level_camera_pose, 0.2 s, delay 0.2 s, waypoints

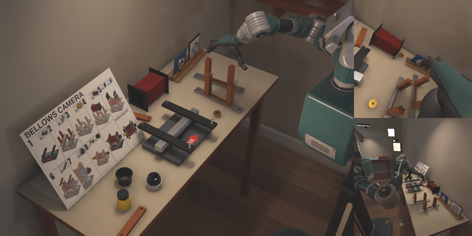R 183 1044 1466, 0 100 0, -73 0 68, 96, tips 15 -36 106, 21 130 107, 4 130 108, -13 130 105, -30 122 87. Base. Camera 1293, 0 67 74, 100 0 0
R546761617500600500427500568096t500500500i500500500m500500500r500500500l500500500 B500500500

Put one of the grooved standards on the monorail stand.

R546771622500600500427500568096t501500501m500499501l499502498
